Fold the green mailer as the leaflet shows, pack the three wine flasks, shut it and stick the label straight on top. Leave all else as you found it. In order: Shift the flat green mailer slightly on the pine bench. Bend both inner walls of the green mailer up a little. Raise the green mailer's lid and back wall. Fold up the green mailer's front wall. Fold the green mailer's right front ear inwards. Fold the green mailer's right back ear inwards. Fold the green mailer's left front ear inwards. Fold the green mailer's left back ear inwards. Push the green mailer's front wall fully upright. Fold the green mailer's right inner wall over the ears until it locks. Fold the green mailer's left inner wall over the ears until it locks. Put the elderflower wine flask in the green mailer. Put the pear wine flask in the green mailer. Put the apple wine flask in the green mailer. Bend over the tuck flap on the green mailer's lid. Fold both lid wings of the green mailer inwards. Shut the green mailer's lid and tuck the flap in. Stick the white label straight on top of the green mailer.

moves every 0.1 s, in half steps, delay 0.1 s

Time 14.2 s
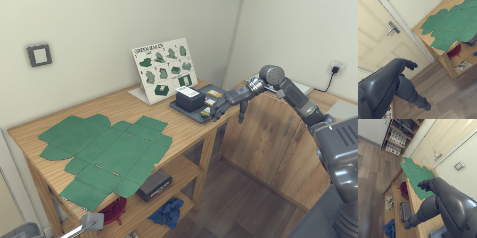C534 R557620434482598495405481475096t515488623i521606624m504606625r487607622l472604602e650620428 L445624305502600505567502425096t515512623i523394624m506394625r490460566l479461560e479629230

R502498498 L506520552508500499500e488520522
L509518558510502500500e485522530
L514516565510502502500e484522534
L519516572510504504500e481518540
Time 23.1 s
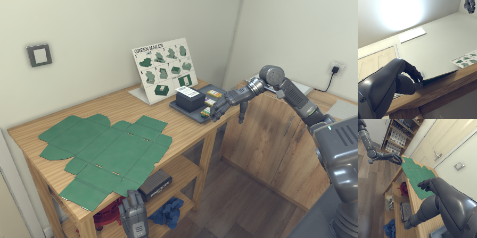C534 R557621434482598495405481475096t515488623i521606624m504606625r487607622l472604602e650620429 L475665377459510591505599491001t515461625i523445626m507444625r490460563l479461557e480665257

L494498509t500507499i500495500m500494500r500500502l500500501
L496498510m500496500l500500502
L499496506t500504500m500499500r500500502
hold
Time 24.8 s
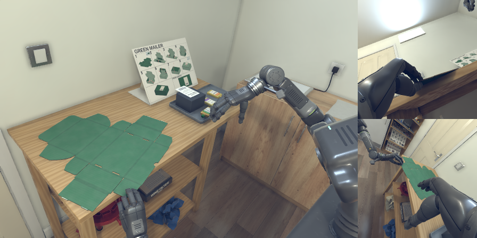C534 R557621434482598495405481475096t515488623i521606624m504606625r487607622l472604602e650620429 L474666379459510591504599491000t514460623i522448625m503447625r490460564l479461557e480665259

Li498518491r500500497
Ll500500498
Lr500500497l500500498
L501498496500504498500
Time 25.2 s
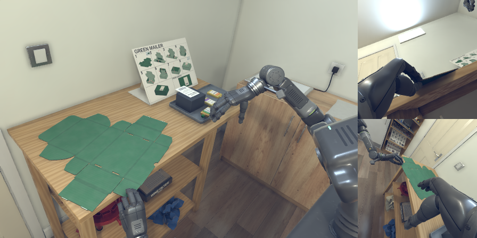C534 R557621434482598495405481475096t515488623i521606624m504606625r487607622l472604602e650620429 L474666379459510591504599491000t514459623i521448625m505447624r491460561l479460555e480665259

L499498494498508498500r500499497l500499498
L497498493498512500500
L497498493500514500500
L495498491500516500500r499499499l500499499
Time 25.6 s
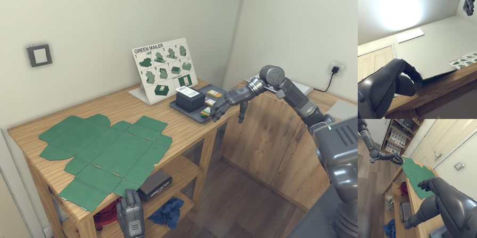C534 R557621434482598495405481475096t515488623i521606624m504606625r487607622l472604602e650620429 L474666378465511593504599490000t514460623i521448625m505448624r491459558l479459552e479663257

L495498491500518500500
L496498489500518500500
L495498491500518500500r500499499l500500499
L495498491500518500500
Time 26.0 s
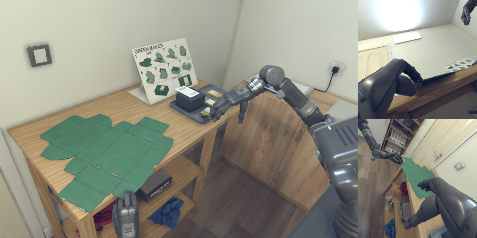C534 R557621434482598495405481475096t515488623i521606624m504606625r487607622l472604602e650620429 L473666376477510597502599490000t514460623i521448625m505448624r490459557l478458552e477659255

L495498491500518498500
L497498493500514498500
L497498495498512500500t505466481m500515492r500499500
L499498496
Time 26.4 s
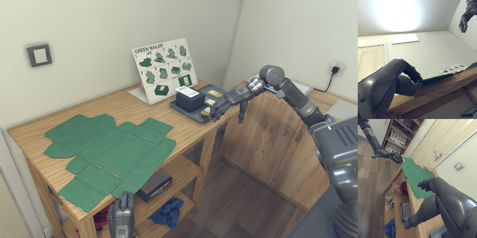C534 R557621434482598495405481475096t515488623i521606624m504606625r487607622l472604602e650620429 L472666375488510599502599490000t514460623i521448625m505448624r490458556l478459551e475656255

L500498498500504500500
hold
hold
hold
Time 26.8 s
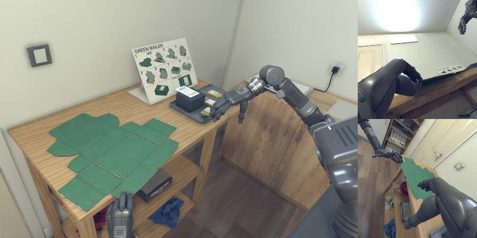C534 R557621434482598495405481475096t515488623i521606624m504606625r487607622l472604602e650620429 L472666375490511599501599490000t514460623i521448625m504448624r490457556l478459551e475655255

hold
Lt503477490i499513494m501510495
Lt500494498i500503499m500502499
Lt500501500i500499500m500499500
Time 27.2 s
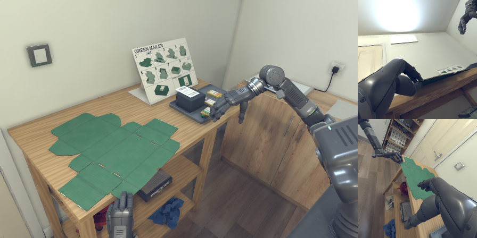C534 R557621434482598495405481475096t515488623i521606624m504606625r487607622l472604602e650620429 L472666375490511599501599489000t514460624i522447625m505448624r490457556l478459551e475655255

Lt500501500i499498500m499499500
Lt500501500i499498500m500498500
L500498498t500502500i499498500m500498500
Lt501505500i500495500m500494500r500501502l500501501
Li502495500m501494501r500502504l501503503
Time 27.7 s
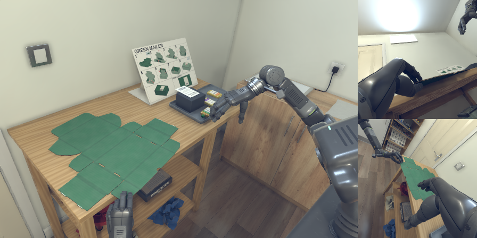C534 R557621434482598495405481475096t515488623i521606624m504606625r487607622l472604602e650620429 L472666375491511599502599489003t514463624i521445625m504445624r490457556l478459551e475655255

Lr500501503l501502505
Li502498500m502498501r500501506
hold
Li501499500r500501505l500500502
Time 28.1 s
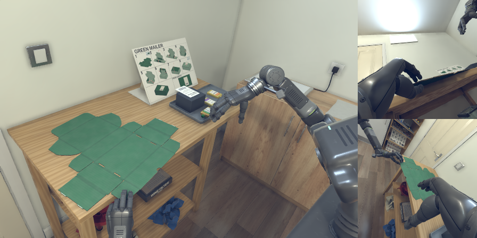C534 R557620434482598495405481475096t515488623i521606624m504606625r487607622l472604602e650620429 L472666375491511599502599489012t514467624i523440625m505439625r490459561l479461555e475655255

L502496498500496500500r500500502
L504496499500482500500r500500502l500500502
L506498501500470500500
L508498501502466500500l501500502
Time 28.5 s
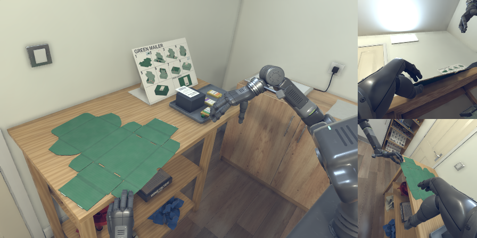C534 R557621434482598495405481475096t515488623i521606624m504606625r487607622l472604602e650620429 L472665375485511598502599489013t515467624i524439625m506439625r490460565l478461557e476656254

L506498499500470500500
L504498499500484500500
hold
hold
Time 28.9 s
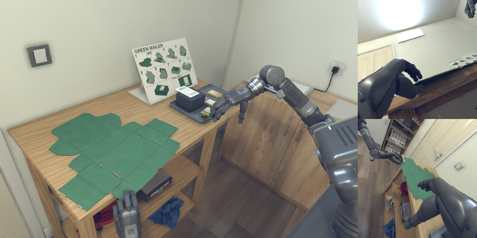C534 R557621434482598495405481475096t515488623i521606624m504606625r487607622l472604602e650620429 L472666375466511593504599490013t515467624i524439625m506439625r490460566l479461559e479661254

L500498500500498500500m500501500
Lt500496500i500504500m500505500
L500498498
L500498498500500502500i500505500m500505500
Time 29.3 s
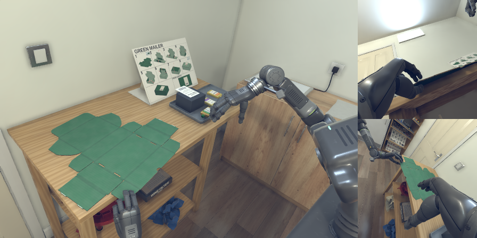C534 R557621434482598495405481475096t515488623i521606624m504606625r487607622l472604602e650620429 L472666375465511593504599490011t515467624i524440625m506441625r490460566l479461559e479662255

Lt500497500i500505500m500505500
Lt500497500i500505500m500505500
Lt500497501i500505500m500504500
Lt501495498i499503499m500503498
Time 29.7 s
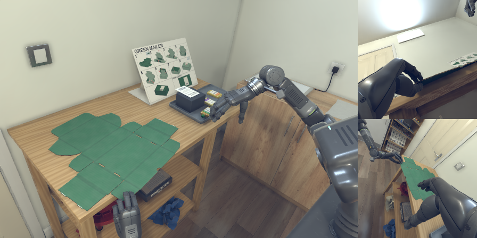C534 R557621434482598495405481475096t515488623i521606624m504606625r487607622l472604602e650620429 L472666375465511593504599490001t515463624i524446626m506447626r490460566l479461559e479661254

Lt503480492i498509496m499509494r500500498l500499498
Lt505468483i496515492m498516490r500500497l500500497
Lt505465480i496517491m498517489
L503498507500504500500t505465481m498518490r500500497l501500498
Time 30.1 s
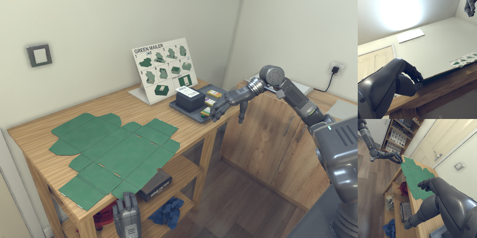C534 R557621434482598495405481475096t515488623i521606624m504606625r487607622l472604602e650620429 L472666375465511593504599490000t515461624i524448625m506448625r490460564l479461558e479661255

L506498515500508498500i496517492r500500497l501499498
L505498517500508498500l501499498
L506498515500508500500r500500497l500500498
L504498511500510500500
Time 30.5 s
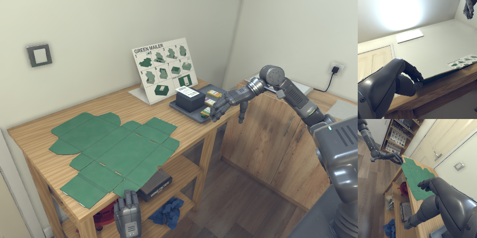C534 R557620434482598495405481475096t515488623i521606624m504606625r487607622l472604602e650620429 L473666378469511594504599490000t515461624i526449625m506449625r490460561l479460555e479662257

L501498504500510500500t504465480i493515492r500500497l500500498
L501500496500510500500
L498498489500510500500
L496498485500510500500i499517492r499499499l500499499
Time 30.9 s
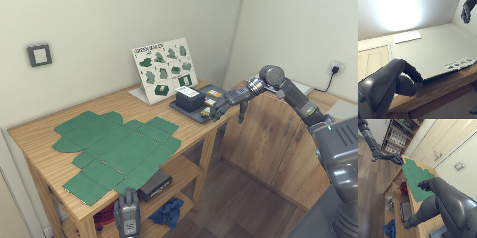C534 R557621434482598495405481475096t515488623i521606624m504606625r487607622l472604602e650620429 L473666379476510596503599490000t514460623i520448625m506449625r491460558l479460552e478661257

L496498485500510500500
L498498486498510500500
L496498485498510500500r500499499l500499499
L498498489
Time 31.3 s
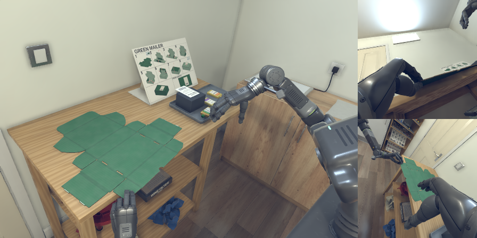C534 R557621434482598495405481475096t515488623i521606624m504606625r487607622l472604602e650620429 L473666377482511598502599490000t515460623i522448625m506449625r490459557l479459552e476658255

hold
Lr500499499
hold
Lt503473487i498513494m499513493
Lt501490497i500504498m500505498
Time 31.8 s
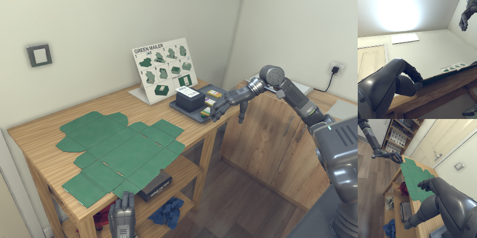C534 R557621434482598495405481475096t515488623i521606624m504606625r487607622l472604602e650620429 L472666376485511598502599489000t515460624i522448625m506449625r490458556l478458551e476656254

Lt500501500i500499500m501500500r500501500
Lt500501500m501499500
Lt500501499i500498500m500498500
Lt500501500i500498500m500498500
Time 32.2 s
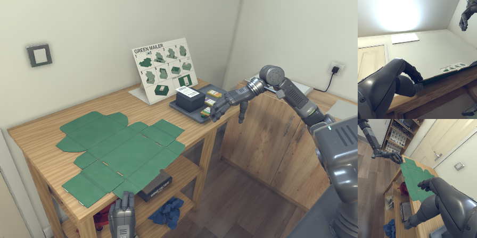C534 R557621434482598495405481475096t515488623i521606624m504606625r487607622l472604602e650620429 L472666375485511598502599489001t515463624i522447625m506447625r490458556l478458551e476656254

Lt500505500i500494500m500493500r500500502l500501501
Lt500510500i500488500m500486499r500502503
Lt500512500i501486500m500485500r500501506l500501504
Lm500490500r500501504l500501503
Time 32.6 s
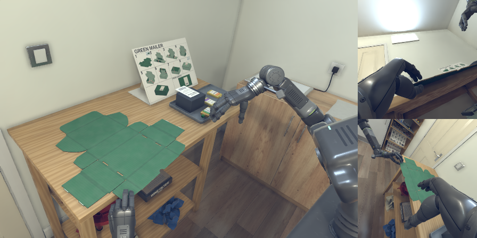C534 R557621434482598495405481475096t515488623i521606624m504606625r487607622l472604602e650620429 L472666376485511598502599489018t515470624i523438625m506436625r490460558l478459552e476656254

Lm500496501r500500503l501501506
Lr500500502
Lr500500502l501501504
Lr500500502l500500502
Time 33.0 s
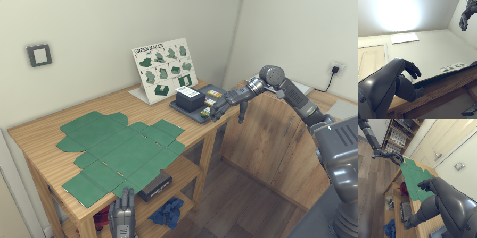C534 R557620434482598495405481475096t515488623i521606624m504606625r487607622l472604602e650620429 L472666376485511598502599489031t515476624i524430625m506430625r490460563l479461558e476656254

L503498496r500500502
L504498490r500500502
L505498481
L507498469502496500500
L509498459500490500500
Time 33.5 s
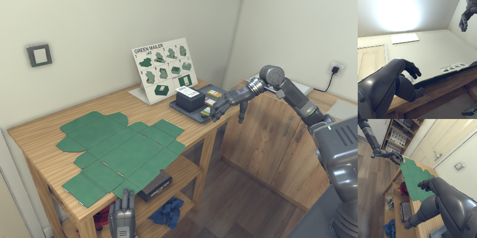C534 R557621434482598495405481475096t515488623i521606624m504606625r487607622l472604602e650620429 L473666374485511598502599489031t515477624i524430625m506430626r490460566l479461559e476655253

L510494451496482499500
L512486449492478497500
L508472465483480493500
L502460486473486490500
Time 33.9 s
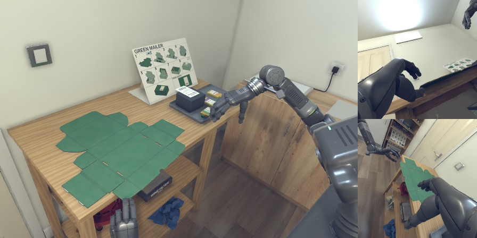C534 R557620434482598495405481475096t515488623i521606624m504606625r487607622l472604602e650620429 L474665363473514595505599487031t515477624i524430625m506430626r490460566l479461559e478652244

L502454498467490489500
L501452504465492488500
L501452506466494486500
L501454506466496486500
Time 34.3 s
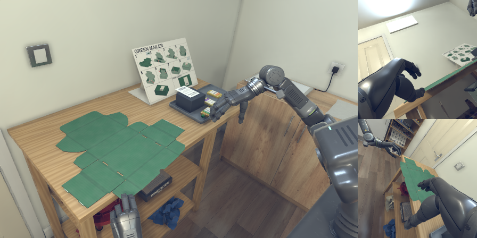C534 R557621434482598495405481475096t515488623i521606624m504606625r487607622l472604602e650620429 L474657362467537587514593465031t515477624i524430625m506430626r490460566l479461559e476641238

L501458504467498489500e490452500
L499460504467498489500e489456504
L497462504467500489500
L497462504468502487500
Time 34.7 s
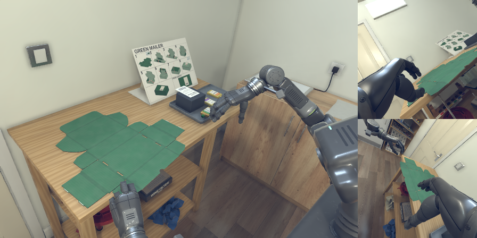C534 R557620434482598495405481475096t515488623i521606624m504606625r487607622l472604602e650620429 L474648363470560574523580444031t515477624i524430625m506430626r490460566l479461559e474631238

L497462504468502487500
L497464504468502487500
L496466501468504487500
L494464499468508487500
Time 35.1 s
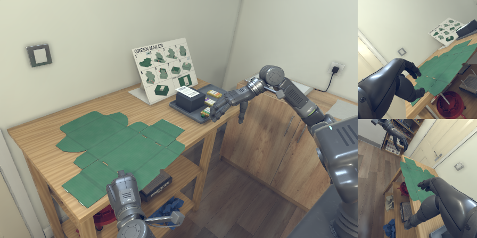C534 R557621434482598495405481475096t515488623i521606624m504606625r487607622l472604602e650620428 L473641364477579557529561427031t515477624i524430625m506430626r490460566l479461559e471625242

L497466493467514489500
L499472484469518491500
L499478469475526494500
L499486455483532495500
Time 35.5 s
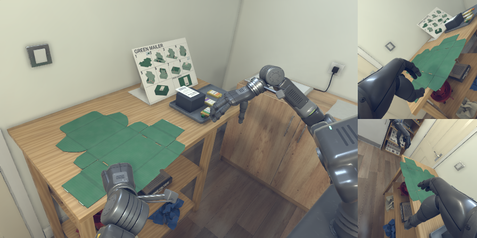C534 R557621434482598495405481475096t515488623i521606624m504606625r487607622l472604602e650620428 L472635362488592538526540412031t515477624i524430625m506430626r490460566l479461559e469621247

L498492449488534498500
L500494449490536498500
L500496449490536498500
L498496449490536498500
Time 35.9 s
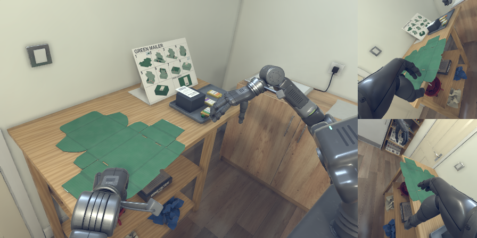C534 R557620434482598495405481475096t515488623i521606624m504606625r487607622l472604602e650620428 L472633351498596529503529404031t515477624i524430625m506430626r490460566l479461559e472619240

L500494462494528499500
L503496482496514499500
hold
hold
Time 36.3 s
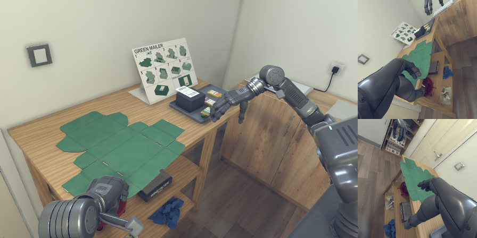C534 R557620434482598495405481475096t515488623i521606624m504606625r487607622l472604602e650620428 L472633343504597525485525404031t515477624i524430625m506430626r490460566l479461559e474619237

hold
B503500500
B512501501
B524502501
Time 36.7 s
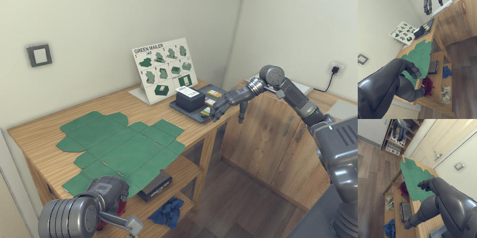C534 R557620434482598495405481475096t515488623i521606624m504606625r487607622l472604602e649620429 L472632344504597524485524404031t515477624i524430625m506430626r490460566l479461559e473619238

L495502505500500500500 B536502502
L493504507 B546503503
B553503503
B555504503
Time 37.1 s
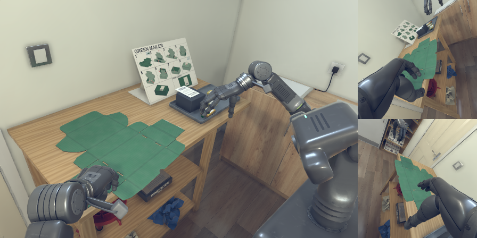C534 R546620444482598495405481474096t515488623i521606624m504606625r487607622l472604602e638620440 L462632353504597524485525404031t515477624i524430625m506430626r490460566l479461559e463619248

B555504503
B551503503
B546503503
B536503502
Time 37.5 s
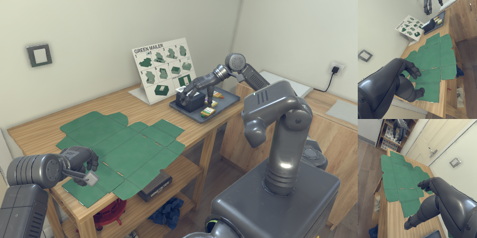C534 R527621462482598495405481473096t515488623i521606624m504606625r487607622l472604602e621620457 L444633370504597524486525404031t515477624i524430625m506430626r490460566l479461559e447619264

B526502501
B513501501
hold
hold
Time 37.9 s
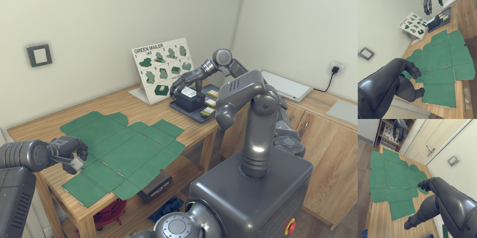C534 R518621470482598495406481473096t515488623i521606624m504606625r487607622l472604602e612620466 L435633378504597524487524404031t515477624i524430625m506430626r490460566l479461559e439618271

hold
hold
hold
hold
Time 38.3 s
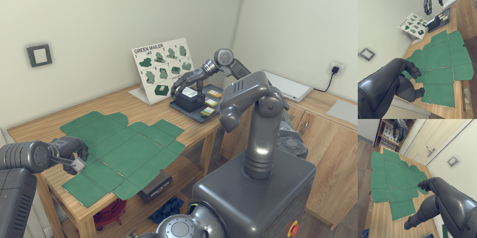C534 R519620469482598495406481473096t515488623i521606624m504606625r487607622l472604602e612620466 L436632377504597524487525404031t515477624i524430625m506430626r490460566l479461559e439619271

hold
hold
hold
hold
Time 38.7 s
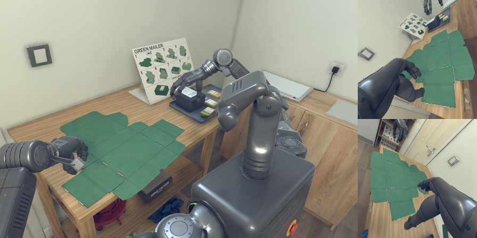C534 R518620470482598495406481473096t515488623i521606624m504606625r487607622l472604602e612620466 L436633377504597524487525404031t515477624i524430625m506430626r490460566l479461559e439619271

Lt500501501i500497501m500501499
Lt500509502i498488502m499512492
Lt500522502i496476502m499524475
Lt501529499i496471498m500523461
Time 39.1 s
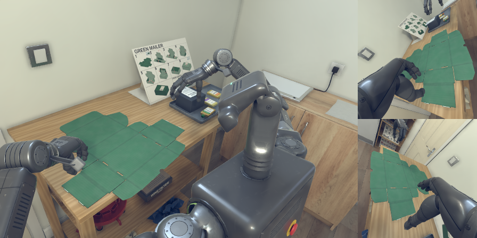C534 R518621470482598495406481473096t515488623i521606624m504606625r487607622l472604602e612620466 L435633377504597524487525404034t514479625i523426626m506433623r490460566l479461559e439619271

Lt501526497i494478496m501511463
Lm501503478
Lm500502492
Lm500501495
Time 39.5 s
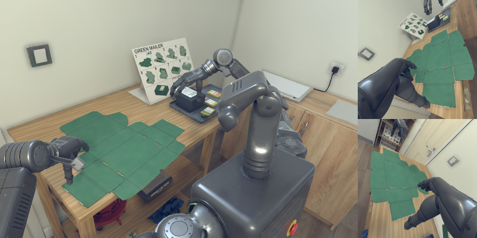C534 R518620470482598495406481473096t515488623i521606624m504606625r487607622l472604602e612620466 L435633377504597524487525404069t515510624i517396624m506455579r490460566l479461559e439619271

Li499499500
hold
Ri498500500m500487500r500495501
Ri496500500m500461491r500472499l501485506
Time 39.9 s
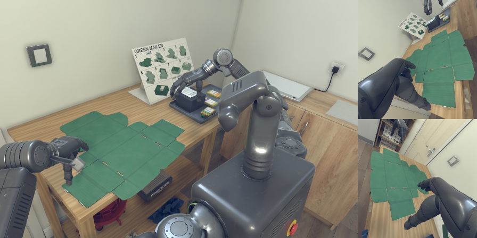C534 R518620470482598495406481473096t515488623i521606624m504606625r487607622l472604602e612620466 L435633377504597524487525404072t515512623i515394624m506456575r490460566l479461559e439619271

Ri495500500m501444468r501440477l505454502
Rm502455454r502442452l507437477
Ri498500500m502478461r505468448l506454454
Rr503493469l504483460
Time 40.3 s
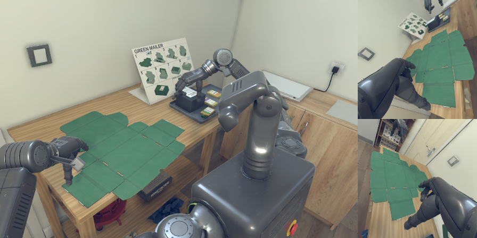C534 R518620470482598495406481473074t515488623i516605624m505549595r488547598l475556603e612620466 L435633377504597524487525404072t515512623i515394624m506456574r490460566l479461559e439619271

Rr500500493l501499482
Rm500500498r500500498l500502495
R498508502500494500500t500504501i500496501r499500498l500501496 L500504498500506500500t500496501i500504501
R487530508500480500500t500510502i500490502 L494520499498518502500t500490502i500510502
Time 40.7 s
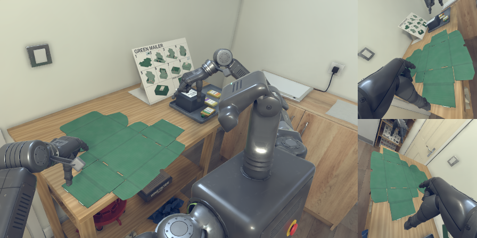C534 R518620470482598495406481473072t515488623i515606624m506543575r490540569l479539563e612620466 L435633377504597524487525404072t515512623i515394624m506456574r490460566l479461559e439619271

R476548512500468500500t500511501i500489501 L490536500496528501500t500488501i500513501
R469556515500464500500t500511500i500487496 L488542500496532501500t500488499i500514495
R471556516500464498500t500510495i500489491 L488544498496534501500t500490494i500512490
R473556514502464498500t500511489i500488484 L488546496495534503500t500490488i501512483
